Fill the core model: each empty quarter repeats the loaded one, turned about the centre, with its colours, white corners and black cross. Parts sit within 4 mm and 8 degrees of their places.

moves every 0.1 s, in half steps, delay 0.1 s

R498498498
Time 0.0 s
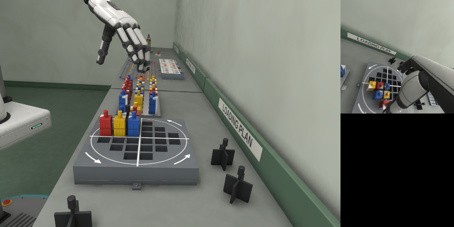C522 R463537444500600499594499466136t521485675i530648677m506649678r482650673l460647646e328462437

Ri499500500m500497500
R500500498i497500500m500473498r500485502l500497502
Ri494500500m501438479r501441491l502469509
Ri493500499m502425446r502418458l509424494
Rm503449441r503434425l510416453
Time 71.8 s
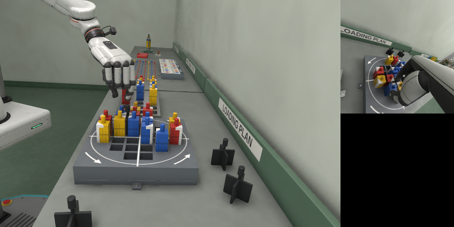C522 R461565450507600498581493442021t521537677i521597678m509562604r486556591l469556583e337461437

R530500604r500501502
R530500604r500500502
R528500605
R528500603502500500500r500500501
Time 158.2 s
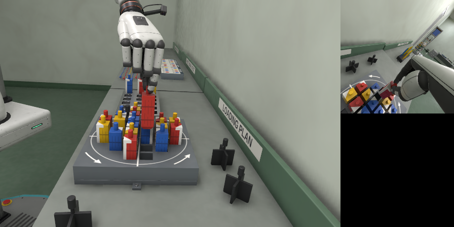C522 R487545412503600494542493410000t521551677i523580678m509564589r485561579l469559572e365464440

hold
R495516497502504500500
R495538497504508499500
R497558496504510497500
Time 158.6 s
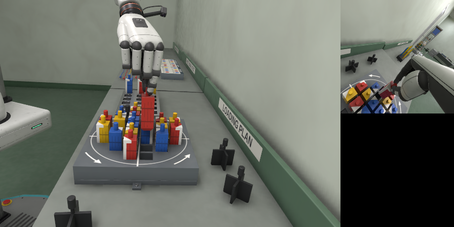C522 R487548411503600495540494409000t521551677i523580678m509564589r485561579l469559572e365464440

R498566498
R496560499500502500500
R496546499500502500500
R498532498
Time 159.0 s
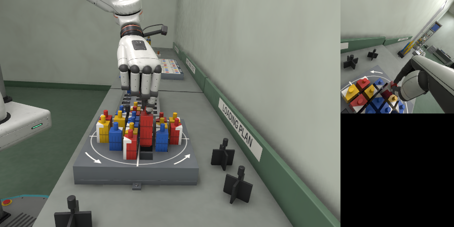C522 R487561411504600496537495407000t521551677i523580678m509564589r485561579l469559572e369465440

R498530500
R498532500
R496536499
R496534499
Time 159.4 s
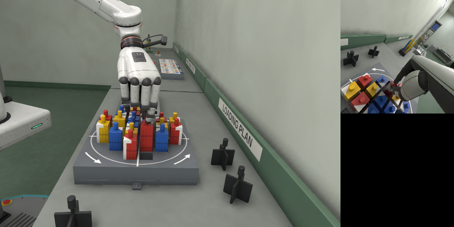C522 R487569411504600496536495407000t521551677i523580678m509564589r485561579l469559572e372466440

R498528498
R498514500
hold
R496500499
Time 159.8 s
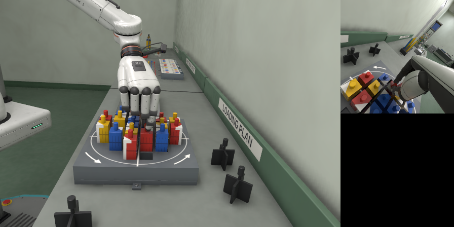C522 R487574411504600496536495407000t521551677i523580678m509564589r485561579l469559572e374467440

hold
Rt503512497i502488496
Rt501504499i501496499
R498498498t500499500i500501500
R498496498t500499500
R498494500t500499500i499502500
R498480502t500498500i499502500
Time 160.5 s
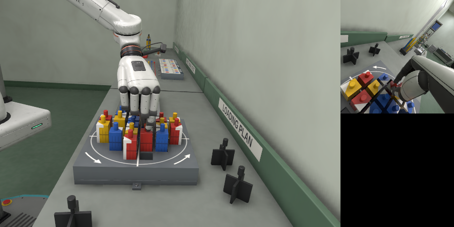C522 R487574411504600496536495407003t521549677i523582679m509564589r485561579l469559572e374467440

R497466509t500495500i499507500m500499502r500499502l500499502
R492458534500496500500t500490500i499511500m500501505
R488462561500492500500t500490500i499512500m500500507r500498508l501497507
R487476588500488500500m500496508r500498506l501499504
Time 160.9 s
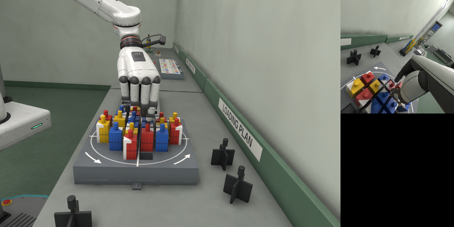C522 R486567417504600496538495408015t521541677i522591678m509564593r485559582l468558574e371466441

R483492602500486500500m500497507l501498507
R482500609500484502500m500500507r500500503l501499506
R482500607500482502500r500500503l501498504
R484498606502482500500m500501503r500500503l501500502
